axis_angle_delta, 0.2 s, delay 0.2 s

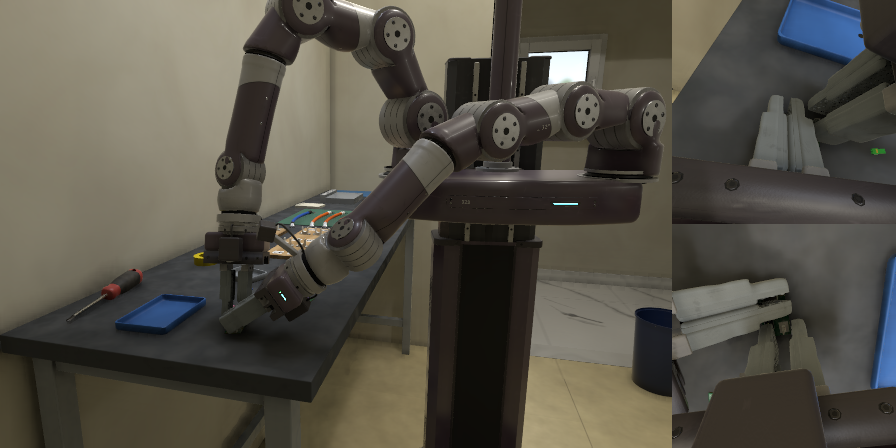R 307 -473 24, 26 1 -97, 4 -100 0, 15. L 344 -465 23, 3 -83 -56, -100 -4 1, 5. Camera 962 -230 304, -97 -12 -20, -12 99 0

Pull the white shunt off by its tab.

right position: 0.1 0.0 0.0; rotation: 0.12 0.12 -0.99 0.5; gripper: 0.0
left position: 0.0 0.0 0.0; gripper: 0.0
